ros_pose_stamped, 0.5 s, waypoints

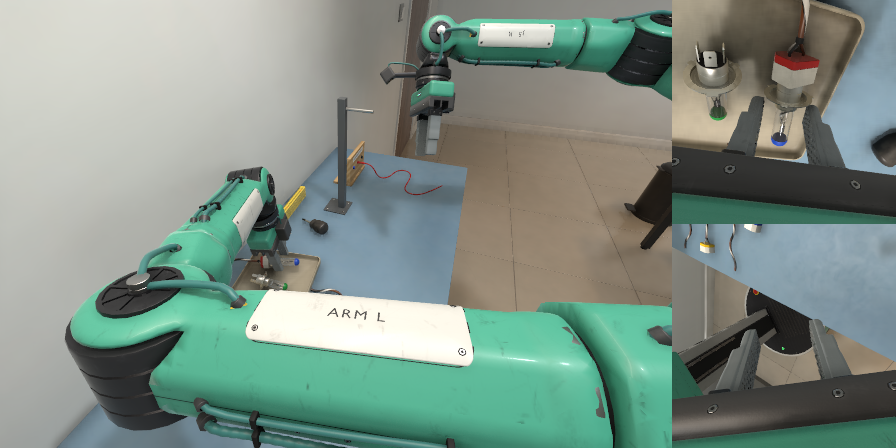R 588 106 1072, -42 25 -88, 85 -25 -47, 46. L 638 430 842, 4 -17 -98, 84 -52 12, 36. Camera 102 514 1353, 73 -30 -62, -39 -92 -1
right_pose: {position: {x: 0.5883, y: 0.1057, z: 1.0715}, orientation: {x: -0.784, y: -0.568, z: 0.099, w: 0.229}}
right_gripper: {position: 0.0460}
left_pose: {position: {x: 0.6381, y: 0.4297, z: 0.8417}, orientation: {x: 0.872, y: 0.482, z: -0.024, w: 0.085}}
left_gripper: {position: 0.0365}

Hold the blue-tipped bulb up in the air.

right_pose: {position: {x: 0.5882, y: 0.1057, z: 1.0716}, orientation: {x: -0.784, y: -0.568, z: 0.099, w: 0.229}}
left_pose: {position: {x: 0.6391, y: 0.4280, z: 0.8321}, orientation: {x: 0.870, y: 0.486, z: -0.023, w: 0.086}}
left_gripper: {position: 0.0005}
